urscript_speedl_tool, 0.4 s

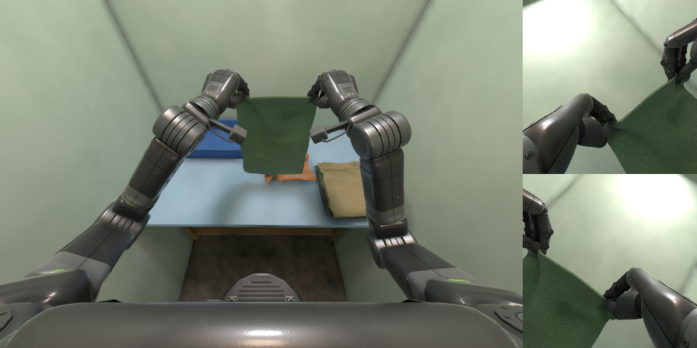R 141 242 453, -20 61 76, -15 -79 60, 0, tips 16 41 125, 22 52 126, 4 52 125, -12 47 122, -28 49 109. L -51 243 455, 30 62 73, -23 79 -57, 0, tips 15 -47 121, 23 -55 126, 3 -55 125, -13 -49 122, -28 -50 109. Base. Head 0 52. Camera 665, 0 79 61, 100 0 0

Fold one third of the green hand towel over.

speedl(in_tool([-0.001, -0.003, -0.002, 0.00, 0.00, 0.00]), a=5) # right
rq_move(255) # right
set_thumb([0.000, 0.000, 0.000]) # right
set_index([0.000, 0.000, 0.000]) # right
set_middle([0.000, 0.000, 0.000]) # right
set_ring([0.000, 0.000, 0.000]) # right
set_little([0.000, 0.000, 0.000]) # right
speedl(in_tool([0.001, 0.002, -0.001, 0.00, 0.00, 0.00]), a=5) # left
rq_move(255) # left
set_thumb([0.000, 0.000, 0.000]) # left
set_index([0.000, 0.000, 0.000]) # left
set_middle([0.000, 0.000, 0.000]) # left
set_ring([0.000, 0.000, 0.000]) # left
set_little([0.000, 0.000, 0.000]) # left
set_base([0.000, 0.000, 0.000])
set_head([0.00, 0.00])
